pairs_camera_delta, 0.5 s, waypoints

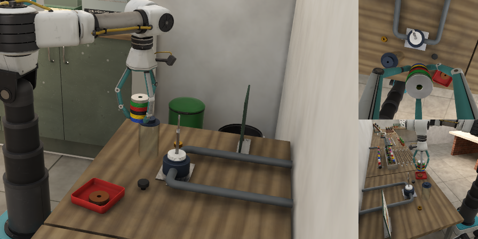R -112 -13 1329, -5 91 42, -52 33 -79, 48, tips 0 -28 198, 27 16 199, -27 17 199. Base. Camera 739, 5 -91 -41

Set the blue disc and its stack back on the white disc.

position x=+95 y=-33 z=-6 rotation rx=+0.0 ry=+0.0 rz=+0.1 grip=-15 thumb thumb_x=+0 thumb_y=+16 thumb_z=-4 index index_x=-23 index_y=-14 index_z=-7 middle middle_x=+23 middle_y=-13 middle_z=-7 | base forward=+0 left=+0 turn_left=+0.0
